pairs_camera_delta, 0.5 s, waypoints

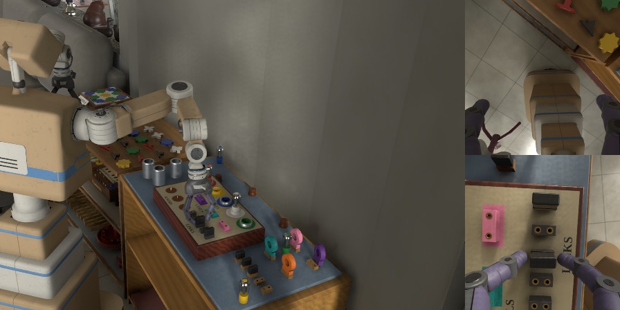R -108 212 1707, 4 96 29, -87 18 -46, 36, tips 0 -27 146, 0 26 146. L -676 -184 2066, -6 89 46, 97 16 -18, 126, tips 0 75 146, 0 -74 147. Base. Camera 1079, 6 -89 -46

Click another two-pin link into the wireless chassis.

R: position x=+1 y=-27 z=-14 thumb thumb_x=+0 thumb_y=+1 thumb_z=+0 index index_x=+0 index_y=+0 index_z=+0 | base forward=+0 left=+0 turn_left=+0.0
